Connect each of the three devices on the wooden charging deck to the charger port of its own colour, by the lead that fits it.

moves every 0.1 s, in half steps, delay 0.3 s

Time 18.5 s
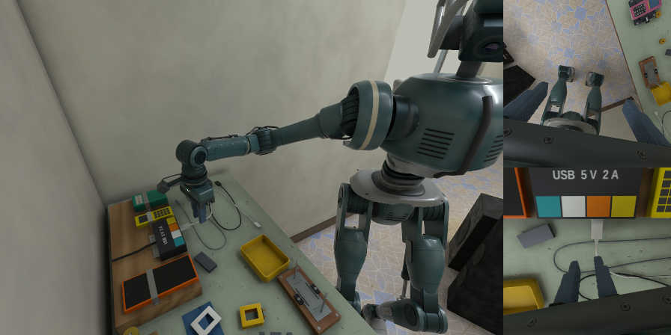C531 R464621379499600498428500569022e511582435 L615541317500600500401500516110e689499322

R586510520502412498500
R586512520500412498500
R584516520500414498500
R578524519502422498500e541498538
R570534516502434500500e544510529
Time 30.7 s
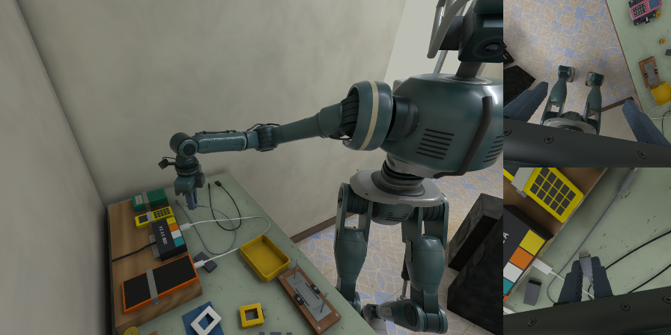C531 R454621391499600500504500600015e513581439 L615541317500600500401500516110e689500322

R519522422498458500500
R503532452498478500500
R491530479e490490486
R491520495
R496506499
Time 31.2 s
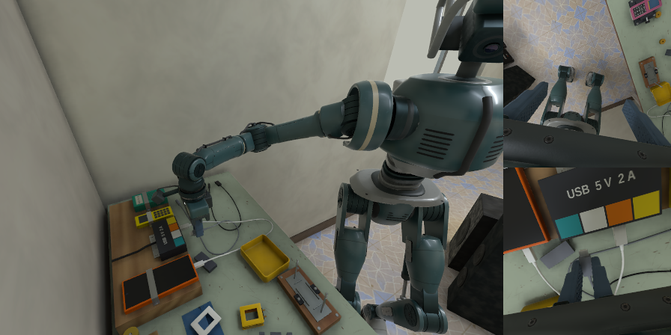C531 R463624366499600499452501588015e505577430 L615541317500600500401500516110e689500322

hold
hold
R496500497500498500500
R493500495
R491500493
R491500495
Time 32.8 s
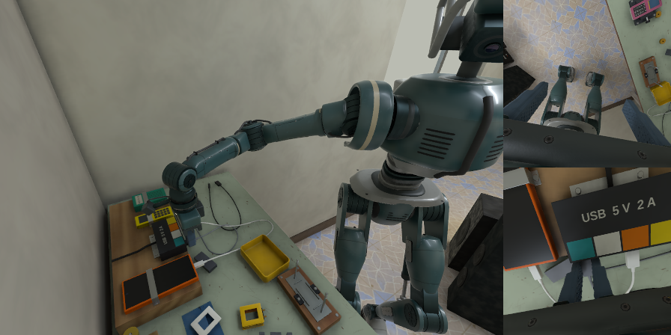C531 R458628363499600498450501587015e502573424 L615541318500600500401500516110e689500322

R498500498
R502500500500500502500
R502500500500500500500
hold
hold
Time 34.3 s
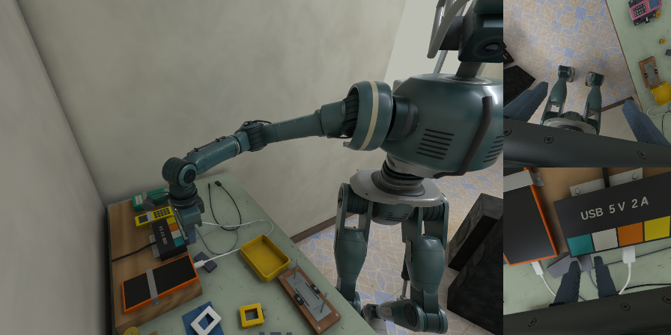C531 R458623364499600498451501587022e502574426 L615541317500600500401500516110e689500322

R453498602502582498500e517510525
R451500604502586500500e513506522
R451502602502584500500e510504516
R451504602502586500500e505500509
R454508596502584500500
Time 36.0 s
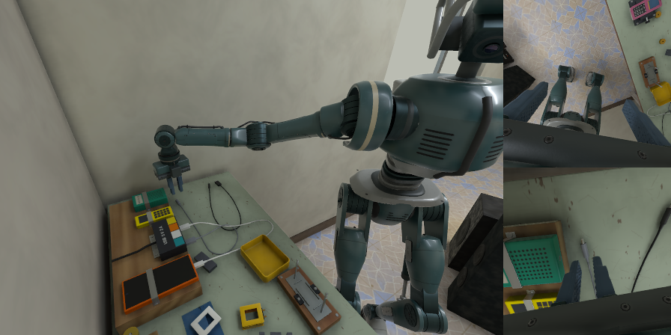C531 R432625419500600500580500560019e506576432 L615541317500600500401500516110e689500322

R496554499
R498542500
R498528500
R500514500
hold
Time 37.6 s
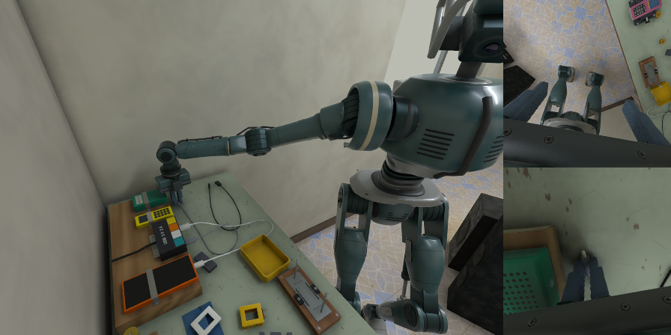C531 R431639419499600500580501560009e506580429 L615541317500600500401500516110e689500322

R502466502500454500500
R501468504500434498500
R501468504500420498500e498476516
R502468502498416500500e497476518
R501468504498414500500
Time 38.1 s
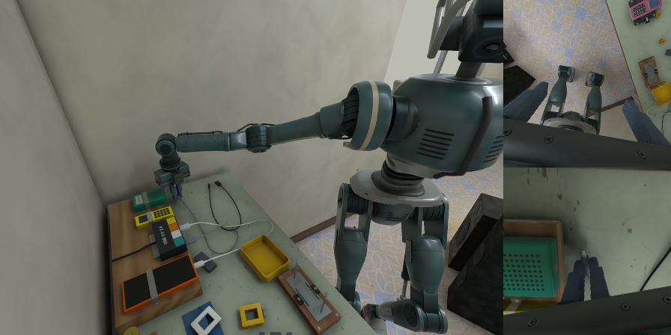C531 R431632420499600500567501574009e506578431 L615541317500600500401500516110e689500322

R501470506498416498500
R501480506500418498500
R499492506500422500500
R493510503500438500500
R490524497500458500500
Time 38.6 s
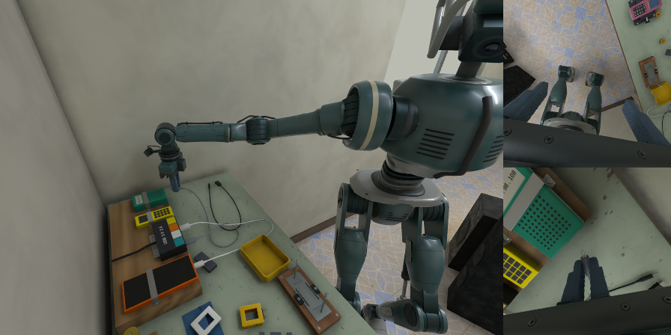C531 R432623421500600499498501600009e506572435 L615541317500600500401500516110e689500322

R491528495500480500500
R491524495
R494514497
hold
hold
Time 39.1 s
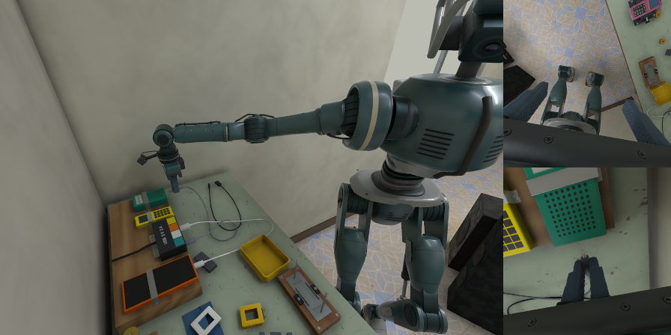C531 R430626421500600499451501587009e504571433 L615541317500600500401500516110e689500322

R500500500
hold
R496500497
R491500495
R491500493500500502500
R491500493
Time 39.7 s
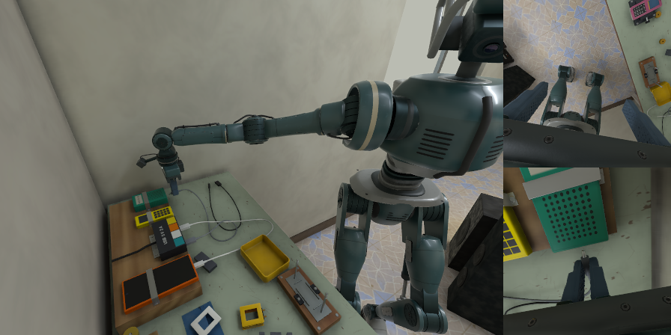C531 R430628421500600499451501587009e504571432 L615541317500600500401500516110e689500322

R489500494
R485500492
R483500490498500502500
R481500489497500504500
R480500487497500506500
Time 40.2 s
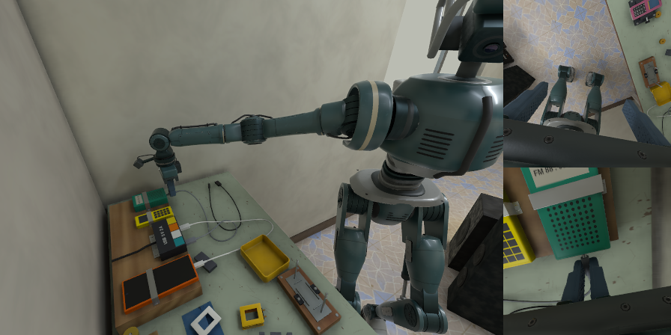C531 R427628419500600499452501587009e502570428 L615541317500600500401500516110e689500322

R479500489497498508500
R477500489
R479498489
R487500492499500504500
R493500495502500502500
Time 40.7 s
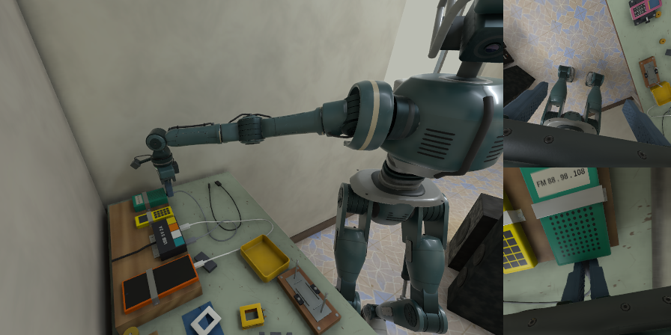C531 R425628418500600498451502587009e500568424 L615541317500600500401500516110e689500322

R498500498
R502500500
R502500500500500500500
hold
hold
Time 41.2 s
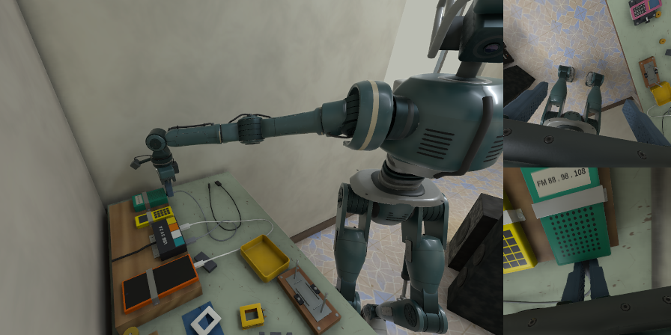C531 R425628418500600499451501587009e500568425 L615541317500600500401500516110e689500322

R502500500500500500510
R502500500500500500508
hold
hold
R500496500
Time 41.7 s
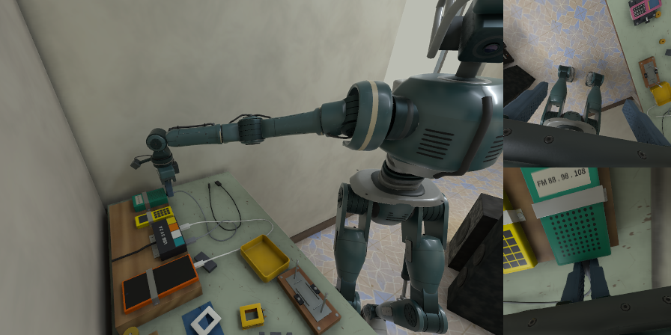C531 R426628418499600499451501587014e501569426 L615541317500600500401500516110e689500322

R500482500
R502468502500502500500
R511464510500510500500
R523468521500522500500
R532478531500544500500e527514550
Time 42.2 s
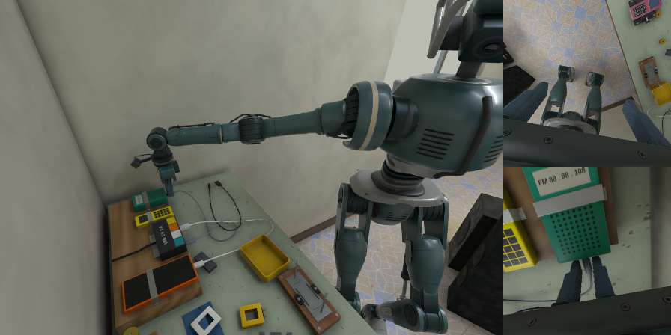C531 R426627418500600499451501587017e501568427 L615541317500600500401500516110e689500322

R537488536500564500500e531518551
R539498538500578500500
R539500536500582500500
R539502536500586498500
R539502536500586498500
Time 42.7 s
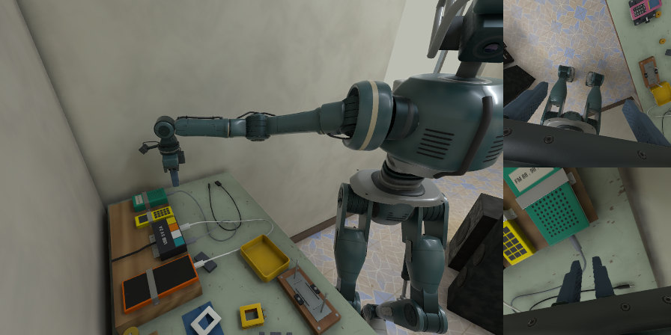C531 R432619424499600499480501598017e507570437 L615541317500600500401500516110e689500322

R537502536500584500500
R539502538500586500500
R539506536500586500500e534528519
R538510534500582500500
R537514536502572500500
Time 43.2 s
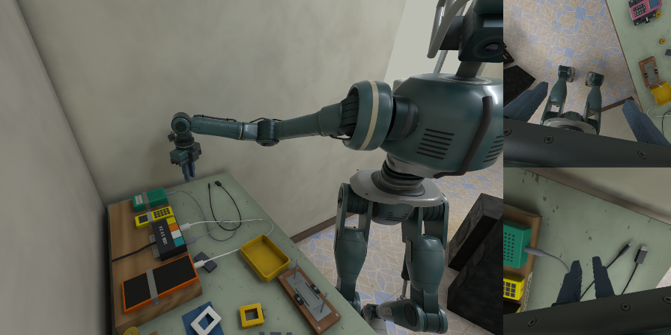C531 R443620434499600500555501584017e516579446 L615541317500600500401500516110e689500322

R536518533500560498500
R530520529500540498500
R523520521500520500500
R512514512
hold
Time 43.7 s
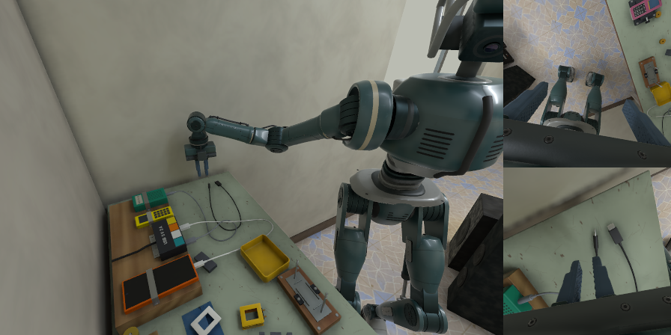C531 R453622444499600500596501528017e526587449 L615541317500600500401500516110e689500322

hold
hold
R500522500
R500544500
R500556500
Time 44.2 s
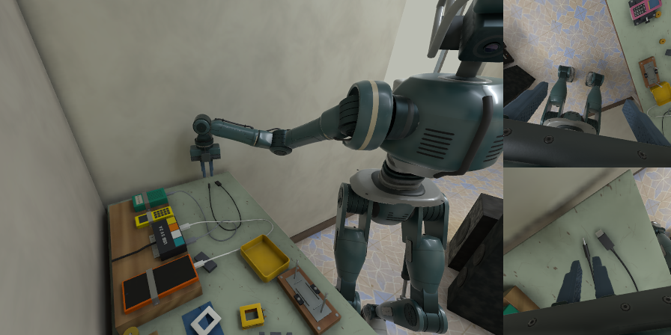C531 R456625447499600500598501519017e529590450 L615541317500600500401500516110e689500322

R498554498
R500544500
R500528500
R500514500
hold
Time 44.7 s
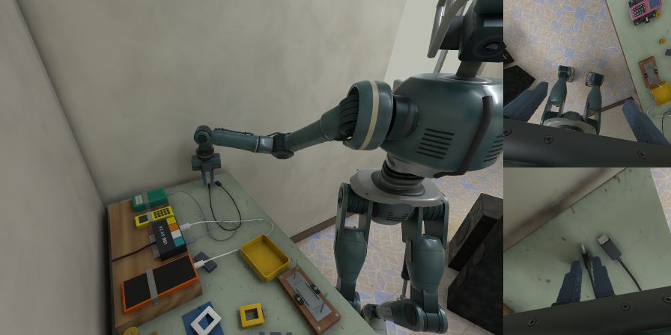C531 R456638447500600500598500519017e531594448 L615541317500600500401500516110e689500322

hold
R500504500500498498483
hold
hold
hold
hold
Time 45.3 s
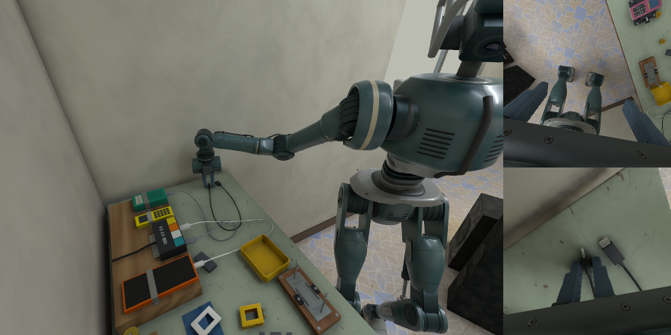C531 R456639447499600500598501520015e531594448 L615541317500600500401500516110e689500322

hold
R504482499
R503460496500496498500
R496438487500482500500
R493432477500466500500
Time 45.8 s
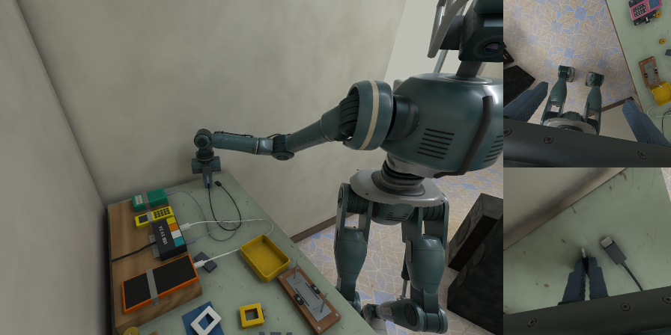C531 R456638447500600500598500520007e530594448 L615541317500600500401500516110e689500322

R490444460500446500500e480468511
R486460443500428500500
R484476431500416500500
R482488427500414500500
R482494425498414500500
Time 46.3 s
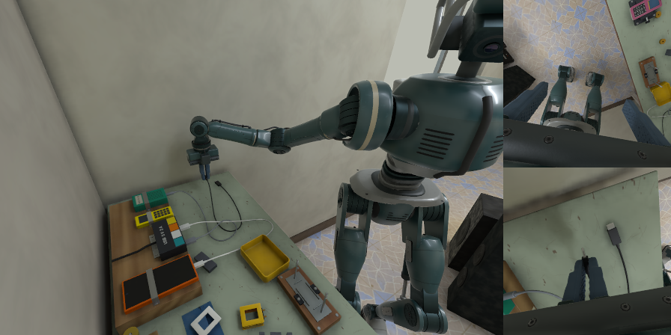C531 R454624440499600501587500550007e527588450 L615541317500600500401500516110e689500322

R482494425498414500500
R480494424500414500500
R482494427500414502500
R482498429498416500500
R481504433498422500500
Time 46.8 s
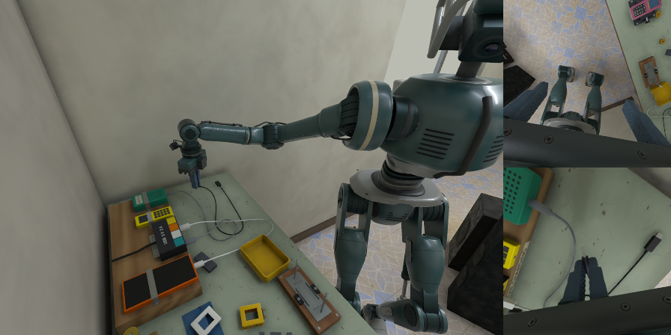C531 R449621420499600500524500597007e520583447 L615541317500600500401500516110e689500322

R480518445498438500500e473480476
R481532461500456500500
R485538478500476500500
R488534488
R492522497
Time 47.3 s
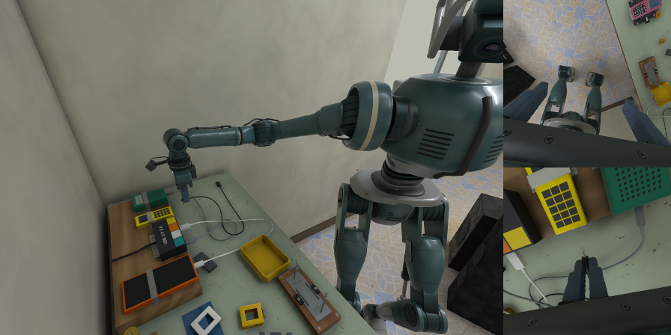C531 R444623403499600499457501590007e511577440 L615541317500600500401500516110e689500322

R498506500500500502500
R500500500
hold
hold
R496500497
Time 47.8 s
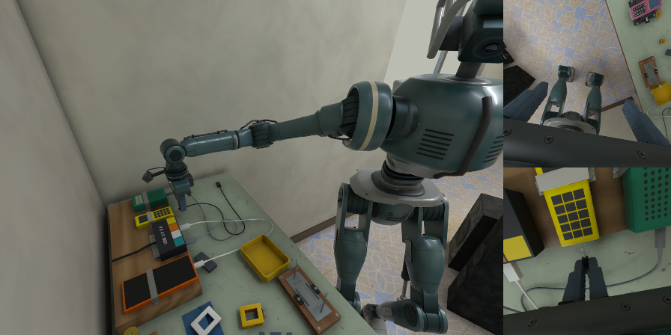C531 R442629400498600498451501587007e509577437 L615541317500600500401500516110e689500322

R493500495
R491500495498498502500
R491500495
R489500494
R485500492
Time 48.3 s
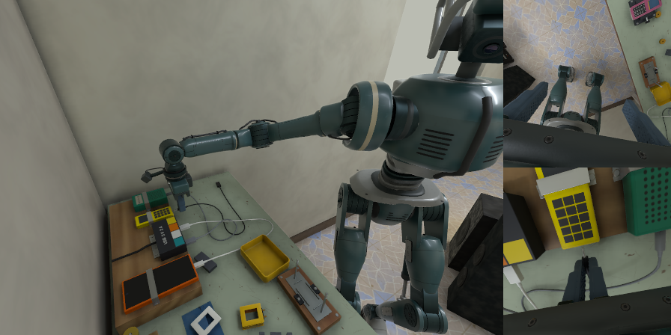C531 R441629400498600498451501587007e508577436 L615541317500600500401500516110e689500322

R481500489500500502500
R479500489497500504500
R478500487497500506500
R476500486497502508500
R477498489
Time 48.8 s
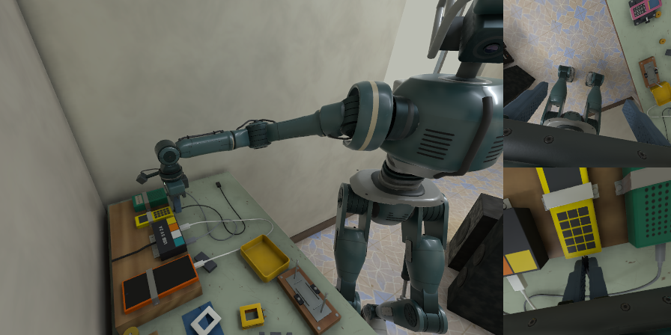C531 R438629398498600498450501587007e506575433 L615541317500600500401500516110e689500322

R479500489497500508500
R485500492499500506500
R492500497499500504500
R498500500500500502500
R502500502
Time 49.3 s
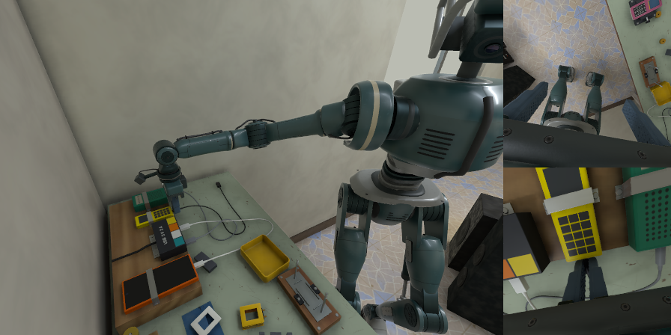C531 R437629398499600498450502587007e505575432 L615541318500600500401500516110e689500322

hold
hold
hold
hold
R502500500500500500510
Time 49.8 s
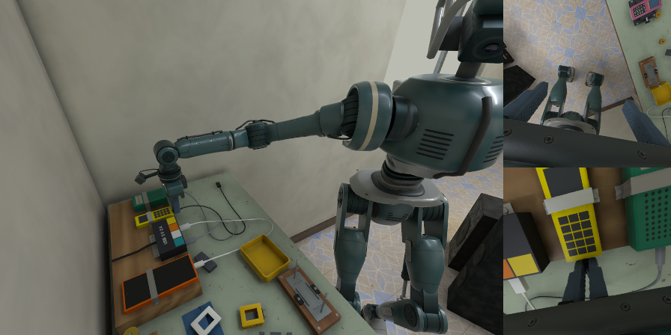C531 R437629398498600498450501587007e506575433 L615541317500600500401500516110e689500322

R502500500500500500507
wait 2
R500490500
R500470500
R508458517500510500500
R522458548500526500500
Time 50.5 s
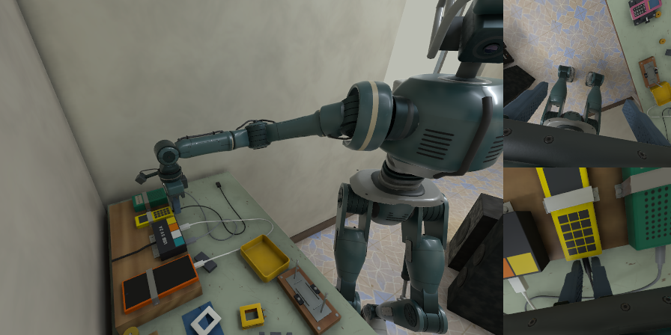C531 R437629398498600498450501587014e506575433 L615541317500600500401500516110e689500322

R537474578502546498511
R548494600502568498500e555524564
R553508611500582498500
R554512615500586498500
R555512611500584498500
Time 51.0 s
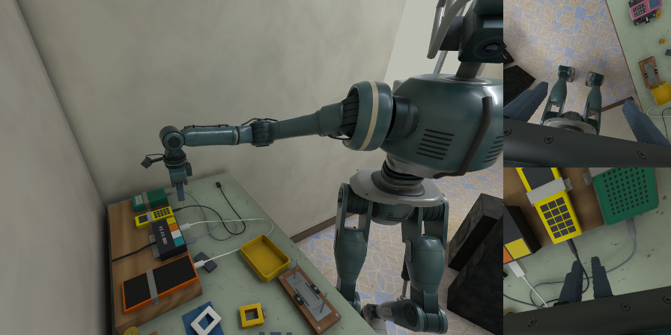C531 R442621407498600498467501594015e511577440 L615541317500600500401500516110e689500322

R555516609500586498500
R548524600500584498500
R542536589500578498500
R531542565500560498500
R522540542502536498500
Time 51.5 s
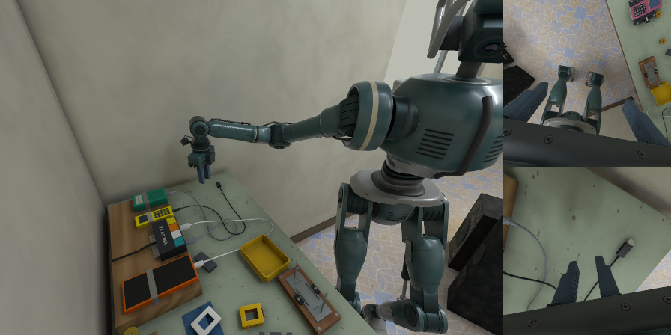C531 R457623437499600500543501590025e529585454 L615541317500600500401500516110e689500322

R511526522502516500500
R503512508
hold
R498500498
R500500498500500500500
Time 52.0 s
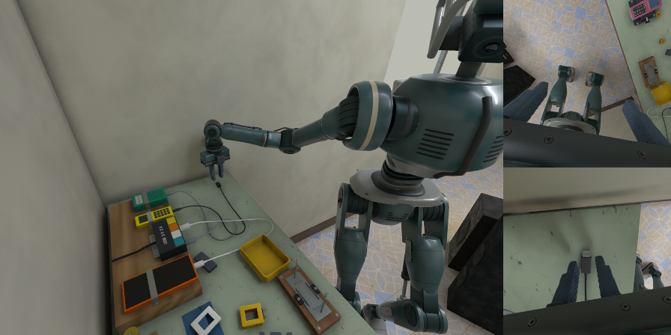C531 R464633453500600500580500561025e538592456 L615541317500600500401500516110e689500322

hold
R503504494500512500500
R504512484500536500500
R505518480500542500500
R504522486500526500500
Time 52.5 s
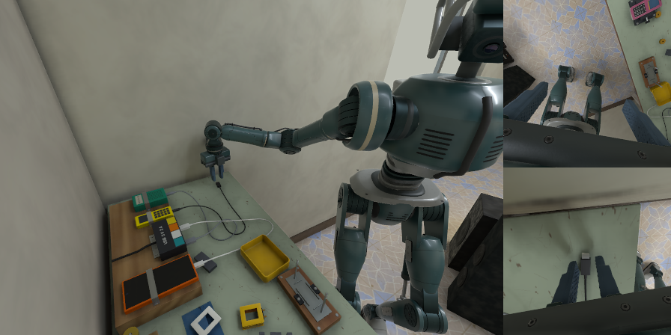C531 R464633453500600500580500560025e538592456 L615541317500600500401500516110e689500322

R503524494500510500500
R502524498
R500518500500500500475
hold
hold
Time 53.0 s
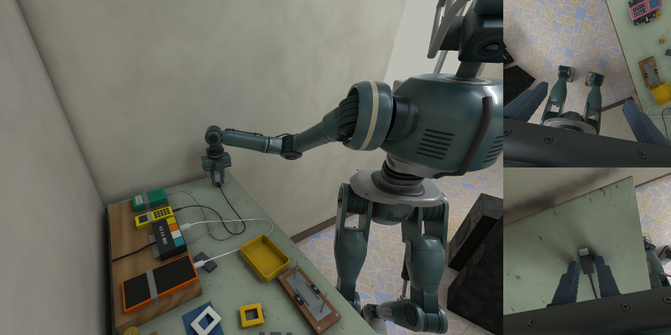C531 R465638449500600500592500539025e539596452 L615541317500600500401500516110e689500322

hold
hold
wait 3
R502484500
R503458496500496498500
R495430479500480500500e484472514
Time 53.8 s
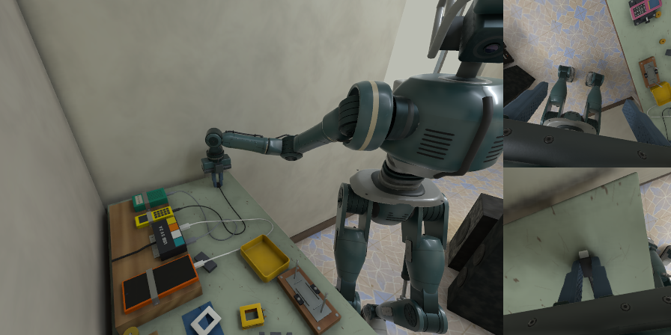C531 R465639449499600500592501539015e539597452 L615541317500600500401500516110e689500322

R492422458500460500500e476466513
R486440427500436500500e467470501
R480468402500420500500e459478490
R477486390500414500500e454480481
R476492383498410500500e449478475
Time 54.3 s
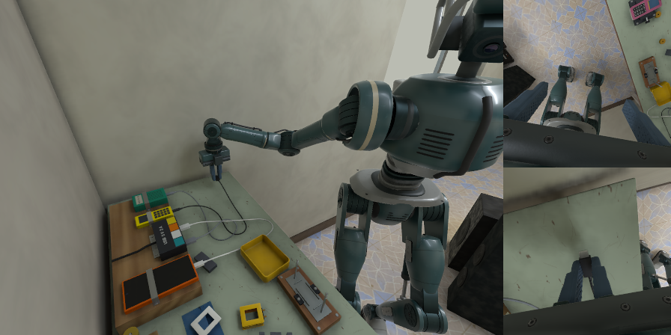C531 R464627445499600500585500553015e536592454 L615541317500600500401500516110e689500322

R478494384498412500500
R478494384498412500500
R478494384498412500500
R478496388498416500500
R475508404498430500500
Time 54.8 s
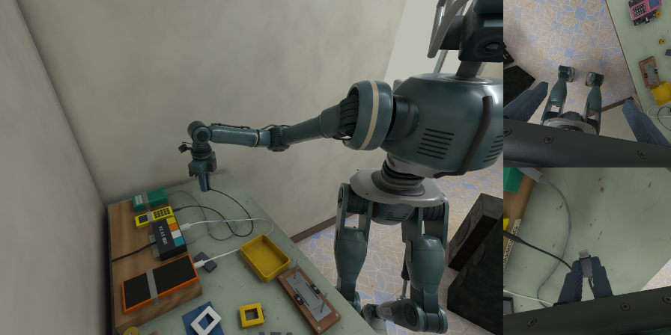C531 R458622416499600500522500598015e524586449 L615541317500600500401500516110e689500322

R475522424498450500500
R478530452500472502500
R483532477500490502500
R491520495
R498506500
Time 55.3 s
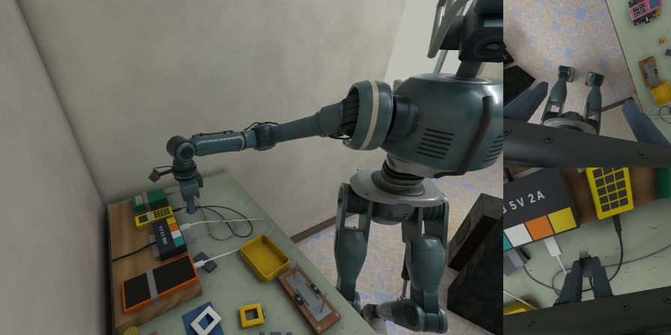C531 R452623388500600499454501589015e510579436 L615541317500600500401500516110e689500322

hold
hold
R496500497
R491500495e491488495
R489500494
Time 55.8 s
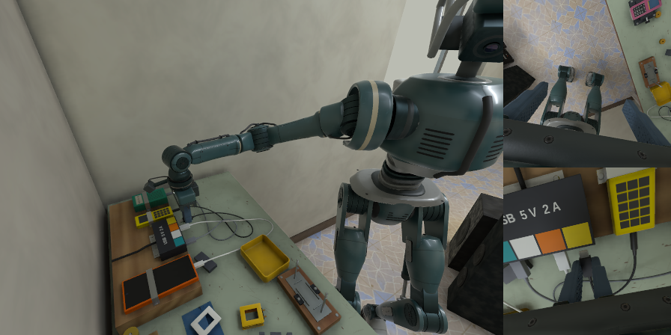C531 R450627385499600499450501587015e508579434 L615541317500600500401500516110e689500322

R490500497
R489500492
R487500492
R485500492498500502500
R481500489497500504500
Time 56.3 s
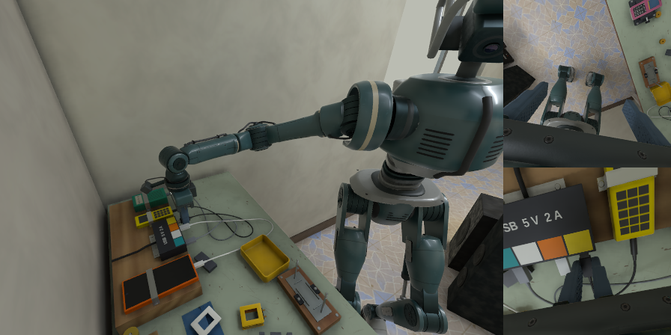C531 R448627384499600499451501587015e506577432 L615541317500600500401500516110e689500322

R479500489497500506500
R479500489497500508500
R479500489
hold
R487500492497500506500
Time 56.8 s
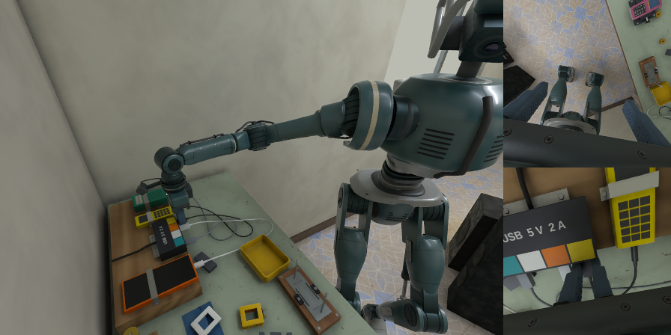C531 R446628383500600498450501587015e505576430 L615541318500600500401500516110e689500322

R494500497499500504500
R498500500500500502500
R502500500500500500500
R504500501
hold
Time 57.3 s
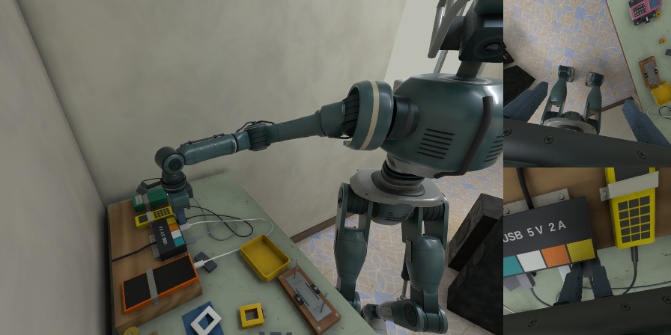C531 R446628383499600499450501587015e505576430 L615541317500600500401500516110e689500322

hold
R504500501500500498510
R504500501500500498507
hold
hold
